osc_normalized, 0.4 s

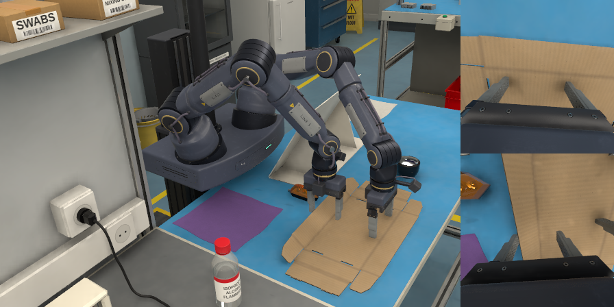R 459 -63 48, 3 -1 -100, 100 4 2, 74. L 598 13 15, 2 0 -100, 4 -100 0, 109. Base. Camera 1032 -1103 880, -59 66 -47, 77 63 -8

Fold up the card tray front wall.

[0.034, 0.003, 0.034, 0.000, 0.000, 0.000, -0.27, 0.000, 0.000, 0.000, 0.000, 0.000, 0.000, -1.00, 0.000, 0.000, 0.000]
